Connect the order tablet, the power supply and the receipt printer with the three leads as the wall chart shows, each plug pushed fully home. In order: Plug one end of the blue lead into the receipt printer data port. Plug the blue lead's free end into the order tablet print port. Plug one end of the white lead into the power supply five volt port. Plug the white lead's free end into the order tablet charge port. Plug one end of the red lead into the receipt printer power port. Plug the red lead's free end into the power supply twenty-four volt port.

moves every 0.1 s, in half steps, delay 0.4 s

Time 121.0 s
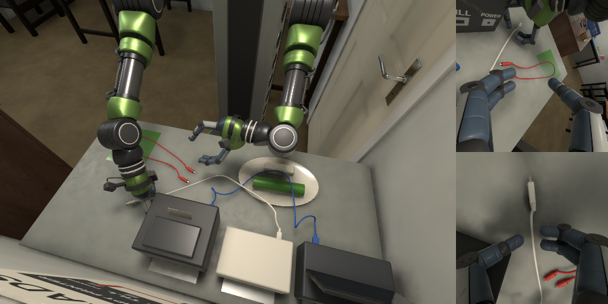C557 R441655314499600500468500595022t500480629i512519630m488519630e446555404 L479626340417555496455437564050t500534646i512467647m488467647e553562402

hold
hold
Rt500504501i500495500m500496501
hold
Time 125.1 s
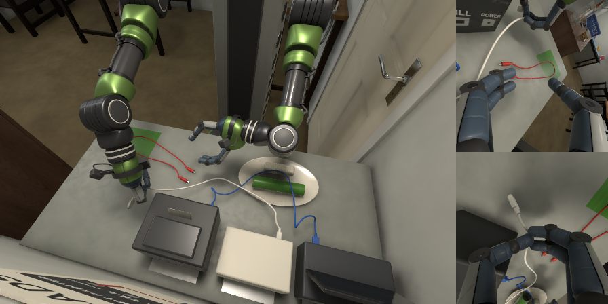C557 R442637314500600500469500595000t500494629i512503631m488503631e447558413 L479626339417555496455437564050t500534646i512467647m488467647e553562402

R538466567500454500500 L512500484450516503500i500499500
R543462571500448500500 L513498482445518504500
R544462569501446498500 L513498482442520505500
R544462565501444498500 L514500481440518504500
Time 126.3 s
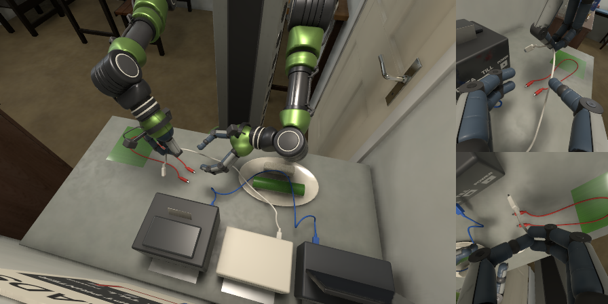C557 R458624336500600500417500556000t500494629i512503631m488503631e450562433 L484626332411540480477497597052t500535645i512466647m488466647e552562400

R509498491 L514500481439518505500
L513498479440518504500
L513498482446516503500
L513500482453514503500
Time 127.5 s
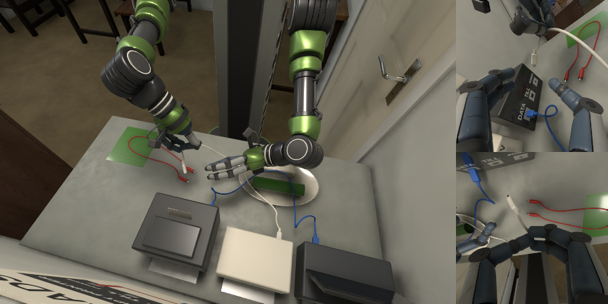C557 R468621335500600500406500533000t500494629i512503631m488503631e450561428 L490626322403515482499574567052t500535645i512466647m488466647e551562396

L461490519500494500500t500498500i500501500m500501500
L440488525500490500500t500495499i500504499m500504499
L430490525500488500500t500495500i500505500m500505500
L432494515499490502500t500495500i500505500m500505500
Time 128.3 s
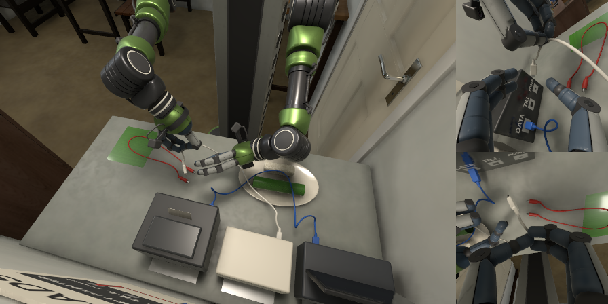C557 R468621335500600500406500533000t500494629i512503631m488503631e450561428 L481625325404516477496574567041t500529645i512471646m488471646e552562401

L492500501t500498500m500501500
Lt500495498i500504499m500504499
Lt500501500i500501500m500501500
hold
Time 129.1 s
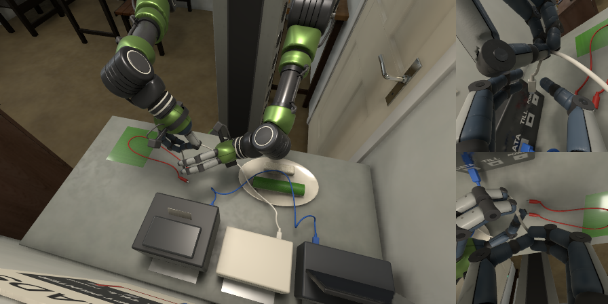C557 R468621335500600500406500533000t500494629i512503631m488503631e450561428 L472625325405515474494575566025t500521644i512479646m488478646e552562399

Lt500494500i500506500m500505500
Lt500494500m500505500
Lt500495500i500505500m500505500
Lt500495500i500506500m500505500
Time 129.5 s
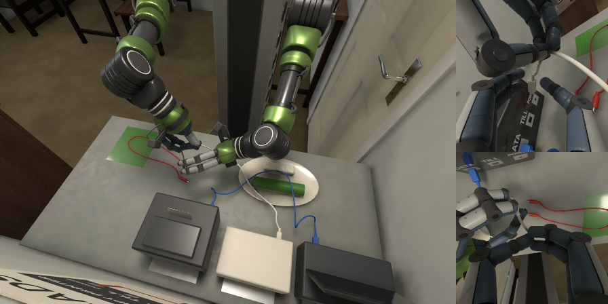C557 R468621335500600500406500533000t500494629i512503631m488503631e450561428 L472625325405515474494574566023t500521646i512481647m488481647e552562399

Lt500494500i500506500m500505500
Lt500499500i500506500m500501500
Lt500498499i500502499m500502499
Lt500493497i500505498m500506498
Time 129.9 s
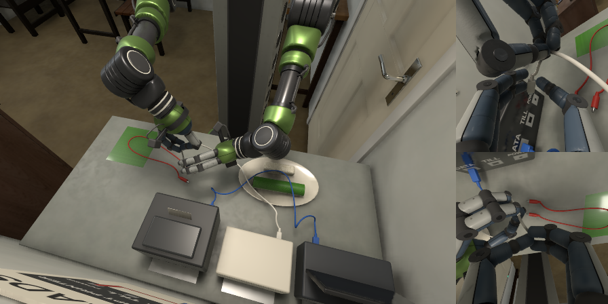C557 R468621335500600500406500533000t500494629i512503631m488503631e450561428 L472625325405515474494575566010t500514646i512488647m488486647e552562399

Lt500489496i500507497m500509497
Lt500488496i500508497m500509497
Lm500509497
Rm500496497
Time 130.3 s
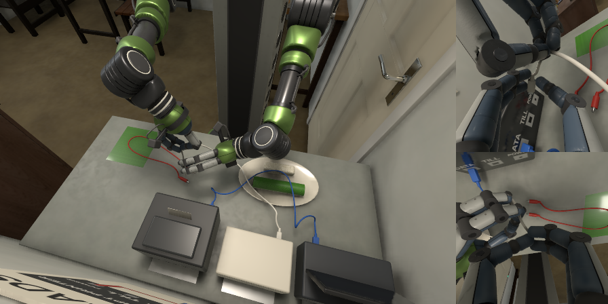C557 R468621335500600500406500533000t500494629i512503631m488503631e450561428 L472625325405515474494575566008t500514646i512490647m488487647e552562399

Rt500501498i500500498m500500498
Rt500494499i500508499m500508499
Rt500488500i500513500m500510499
Ri500513501m500512501
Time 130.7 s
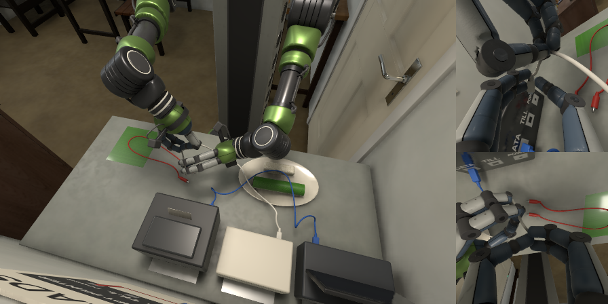C557 R468621335500600500406500533000t500494629i512503631m488503631e450561428 L472625325405515474494575566006t500512646i512490647m488487647e552562399

hold
Rt500497501
Ri500501500
Rm500501500
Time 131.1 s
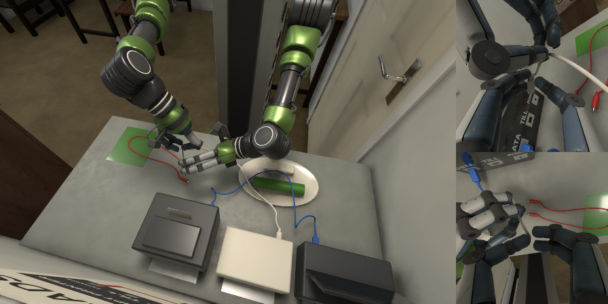C557 R468621335500600500406500533007t500487629i512511630m488510630e450561428 L472625325405515474494575566006t500512646i512490647m488487647e552562399

hold
R500496503 L504498501
R500474503 L523496502498504493500
R500454503498498503500 L549494504495508486500
R500452503490488510500 L584490504489516477500
R502462504481478516500t500496500i500504500m500504500 L613488501485522469500
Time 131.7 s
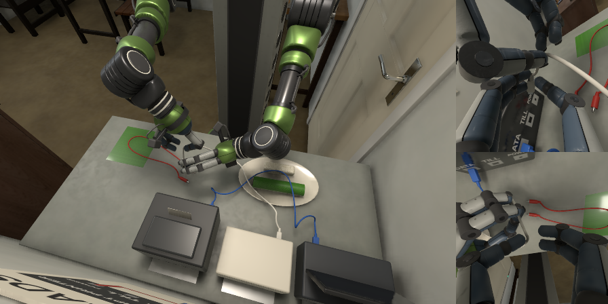C557 R468621335500600500406500533018t500482630i512517631m488517631e450561428 L472625325405515474494575566006t500512646i512490647m488487647e552562399

R502472507472466524500t500488500i500512500m500513500 L634486493482528460500
R502476507467458528500t500499500i500499500m500499500 L643488488481530454500
R499488509465454531500t500504500i500496500m500496500 L646490480479532450500
R493500510465452534500 L643494473478534449500
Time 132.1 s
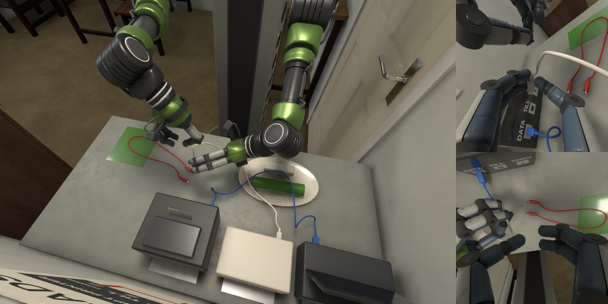C557 R468614335497600497405498530018t500482630i512517631m488517631e450562429 L481624325405523479504577563006t500512646i512490647m488487647e553562402

R490512510465450534500 L641496467479534447500
R490516510467448535500 L637500461479534447500
R490518510468448534500 L633502453477536446500
R490520510470446535500 L631504449477536446500
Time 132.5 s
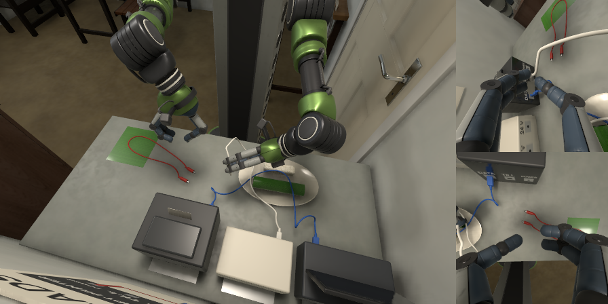C557 R467611336483595473401483505020t500481630i512518631m488518631e450562438 L508623322413548493539578549006t500512646i512490647m488487647e552562402

R490520510472446534500 L627506444477536446500
R492520511474446536500 L624508439477536446500
R490518510474446536500 L623512434478536445500
R491518509476446537500 L620514427476536445500
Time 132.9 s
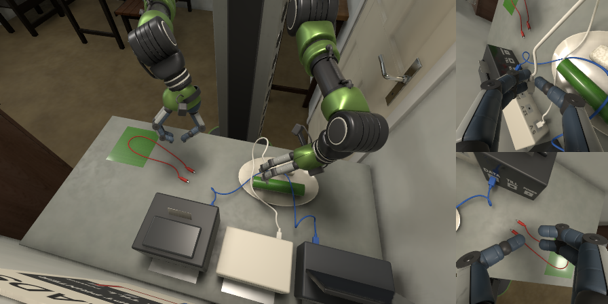C557 R465614337477583449409462480018t500482630i512517631m488517631e449562447 L531624315430571501569567528006t500512646i512490647m488487647e552562395

R490518507477444535500 L615520418477534446500
R490518507478444536500 L608526410476534448500
R489518509481444536500 L596538406478532449500
R490518507483444537500 L581552413480530453500
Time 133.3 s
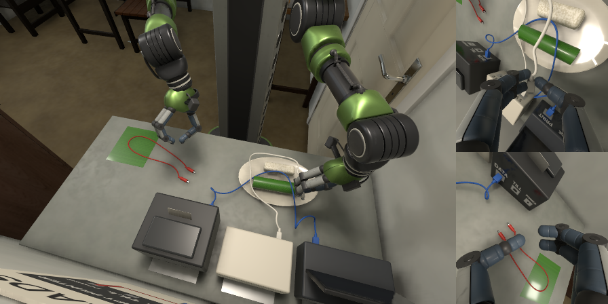C557 R464617337479571432426443463018t500482630i512517631m488517631e448562453 L550626306452588503588548507006t500512646i512490647m488487647e552562390

R490518507483442537500 L550564435483524463500
R490518507486442537500 L521568458486520472500
R490516507487442538500 L502560477491512481500
R490514507487444538500 L495548486
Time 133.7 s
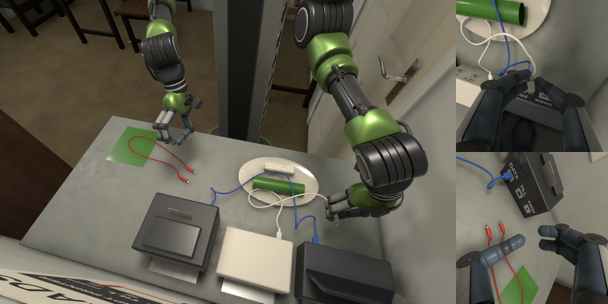C557 R463620338491558419455425451018t500482630i512517631m488517631e447561458 L569632291479598498597520485006t500512646i512490647m488487647e554561381

R490516507490444537500 L496528492496502495500
R489516505490442537500t500496500i500504500m500504500
R489514505492442539500t500488500i500512500m500512500
R489514505493442540500t500487500i500514500m500514500
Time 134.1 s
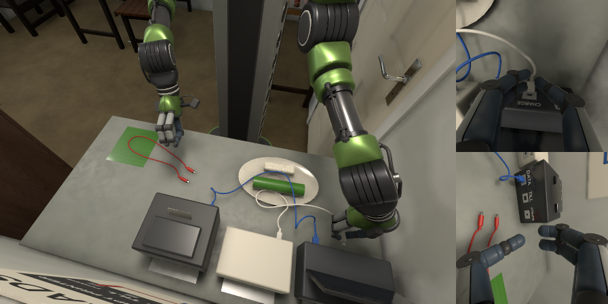C557 R461623338510550414495414449018t500482630i512517631m488517631e449560461 L574644283495600493597503474006t500512646i512490647m488487647e554559373

R489514505495442538500
R490514503496442539500
R489514502496444539500
R490514503498444540500
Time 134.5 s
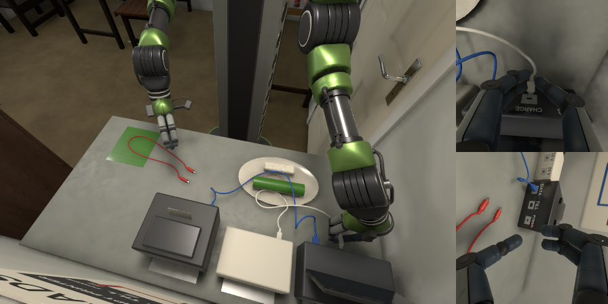C557 R460626339528550418530414458036t500473630i512526631m488526631e450560461 L574646282495600492596502474006t500512646i512490647m488487647e553559372

R490514503501444540500
R490512503501442540500
R492512501502444541500
R492512501503444540500
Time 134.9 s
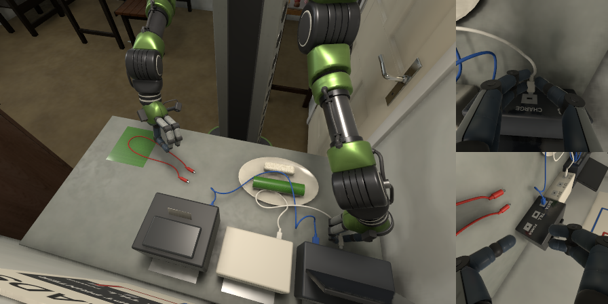C557 R459628339541555427557423473046t500468630i512531631m488531631e451561459 L574646282495600492596502474006t500512646i512490647m488487647e553559372

R493514502505444541500
R492514501505444541500
R492514501507444542500
R493514502507444542500
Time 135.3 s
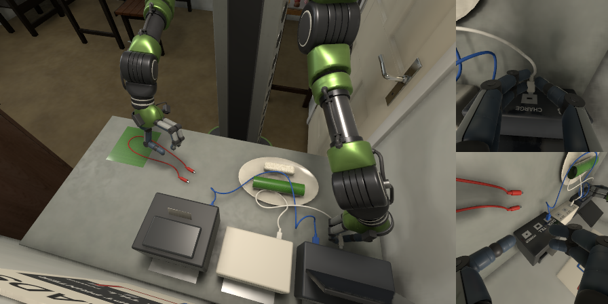C557 R457631340548566443579439496046t500468630i512531631m488531631e451561455 L574646282495600492596502474006t500512646i512490647m488487647e553559372

R494512501507446542500
R493514502508446543500
R493514502511446543500 L500498503
R495514504511450540500
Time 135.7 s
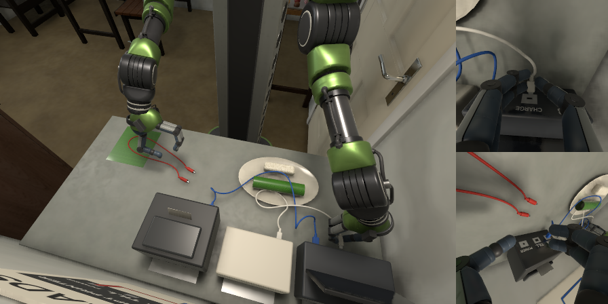C557 R456634340546580462588459523046t500468630i512531631m488531631e451562450 L574646282495600492596502474006t500512646i512490647m488487647e553559372

R496510502507464528500
R499504502504482515500
hold
hold
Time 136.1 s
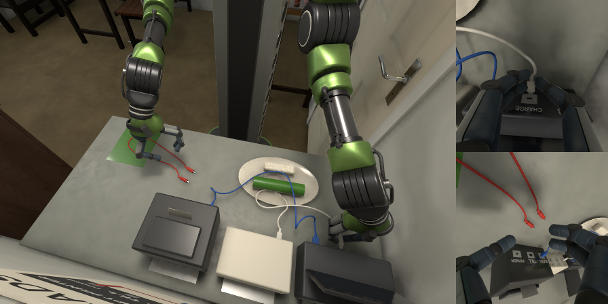C557 R455637341534592480584479550046t500468630i512531631m488531631e450562446 L574646282495600492596502474006t500512646i512490647m488487647e553559372

hold
R498506503504482515500
R496512502507466528500
R496516502510456537500
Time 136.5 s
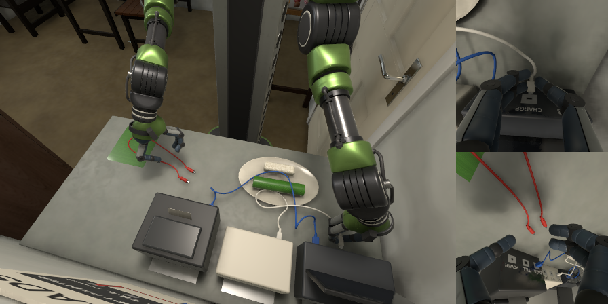C557 R454638341528595486580486559046t500468630i512531631m488531631e450562443 L574646282495600492596502474006t500512646i512490647m488487647e553559372

R496516502512456538500
R496512502511462533500
R498510503508470526500
R498506503505480516500
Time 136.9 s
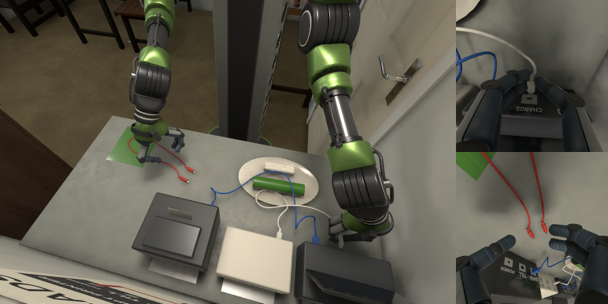C557 R454640341517598493571493570046t500468630i512531631m488531631e450562441 L574646282495600492596502474006t500512646i512490647m488487647e553559372

hold
hold
hold
hold
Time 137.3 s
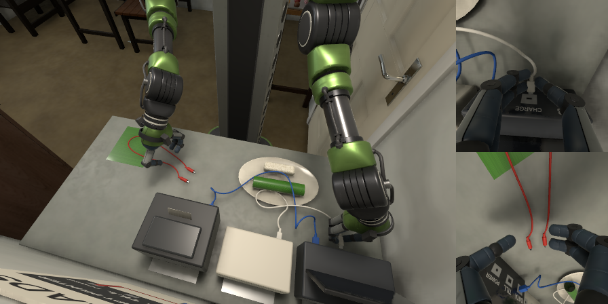C557 R453641341502600499558499582046t500468630i512531631m488531631e450562439 L574646282495600492596502474006t500512646i512490647m488487647e553559372

L497494498500502500500t500488495i500509496m500510496
L498492493498504499500i500510496m500511496
L495492489
L497496490
L496500492
L496502495
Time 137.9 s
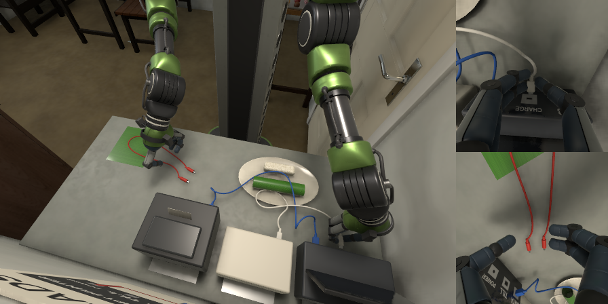C557 R453642341500600500555500583046t500468630i512531631m488531631e451562438 L574646282495600492596502474006t500512646i512490647m488487647e553559372

L498504496
L500504497
L498502496
L499500494
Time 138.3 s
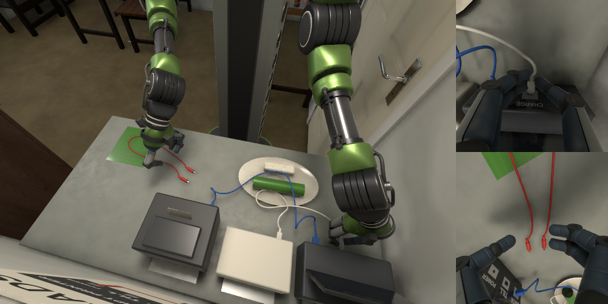C557 R453642341500600500556500583046t500468630i512531631m488531631e450562438 L573645280496600491596502472006t500512646i512490647m488487647e553558371

L498498493
L498498493
hold
hold
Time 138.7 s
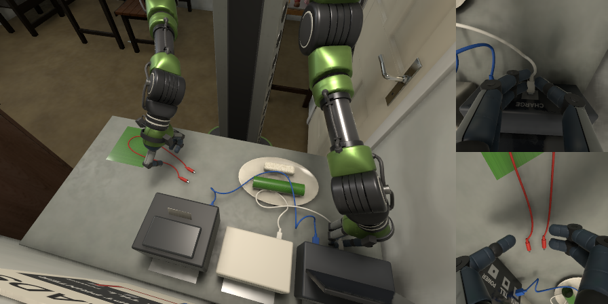C557 R453642342500600500556500583046t500468630i512531631m488531631e450562438 L573646279496600492596502472006t500512646i512490647m488487647e553558369

L500498500
L502498504
L506498509
L506498512
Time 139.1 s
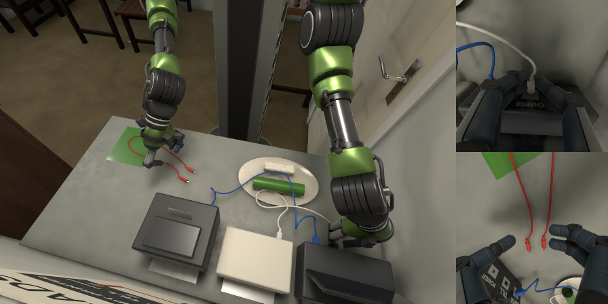C557 R453642342500600500556500583046t500468630i512531631m488531631e451562438 L573646279496600492596502472006t500512646i512490647m488487647e553558368

hold
L503498510
hold
hold
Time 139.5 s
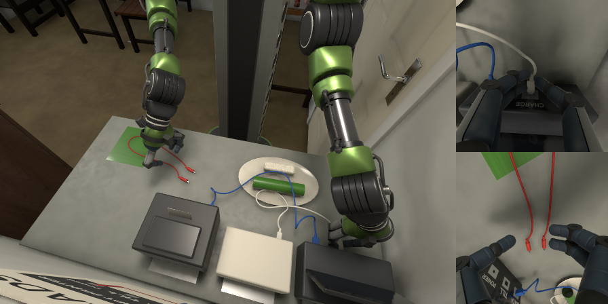C557 R453642341500600500556500583046t500468630i512531631m488531631e451562438 L573646279496600491596502472006t500512646i512490647m488487647e553558369

hold
hold
L496496499500502500500
L495494496
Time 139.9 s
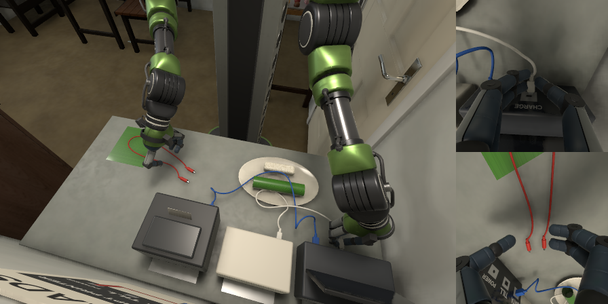C557 R453642341500600500556500583046t500468630i512531631m488531631e450562438 L574646281496600491596502472006t500512646i512490647m488487647e553558371

L494496495
L496500495
L498502496
L498502496
L498502493
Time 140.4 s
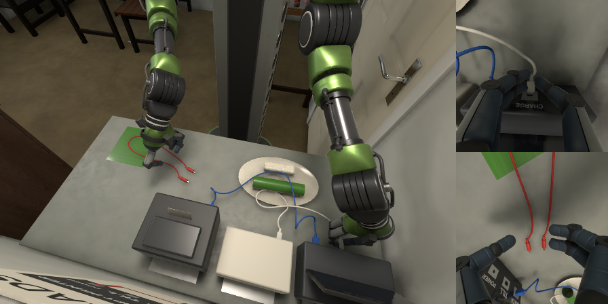C557 R453642341500600500556500583046t500468630i512531631m488531631e450562438 L573646280496600491596502471006t500512646i512490647m488487647e553558371

hold
L498500493
L498498493
hold
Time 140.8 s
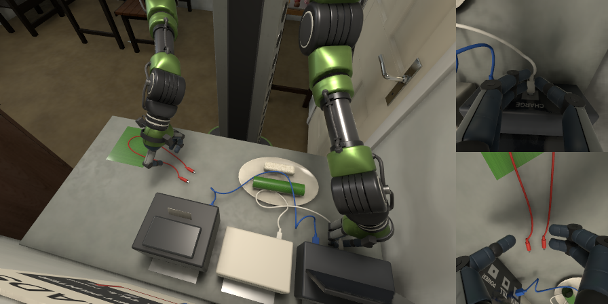C557 R453642342500600500556500583046t500468630i512531631m488531631e450562438 L573646279496600492596502471006t500512646i512490647m488487647e553558369

L498496493
hold
hold
L499498492500504500500t500484492i500513494m500513495
